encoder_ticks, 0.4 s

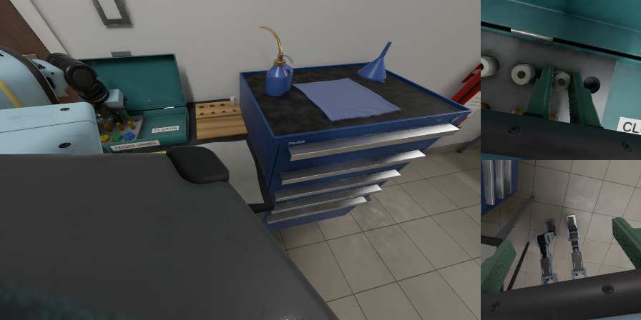R joints 155 20 -84 73 -63 115 -120, 499 -118 346, 1 0 -100, 0 -100 0, 110. L joints 110 141 -89 110 82 -63 38, 118 744 42, 17 36 -92, 91 -42 0, 19. Torso joints 356. Base. Head 54 49. Camera 177 64 394, 38 54 -75, 81 -58 0
3807,2281,1098,2873,1327,3357,682,110,3300,3650,1040,3296,2981,1329,2481,19,356,0,0,2048,2668,2603

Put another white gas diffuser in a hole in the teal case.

3807,2281,1098,2873,1327,3357,682,110,3300,3650,1040,3296,2981,1329,2481,34,356,0,0,2048,2667,2603
